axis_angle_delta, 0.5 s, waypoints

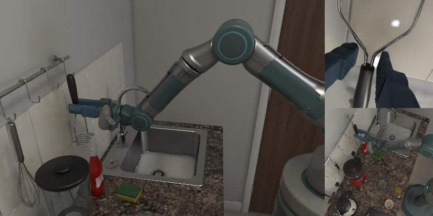R 880 -60 444, 100 0 4, 0 100 4, 32. Camera 414 743 873, 17 -88 -44, -98 -18 0

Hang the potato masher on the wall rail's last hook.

position: -0.4 0.5 0.0; gripper: 5.5
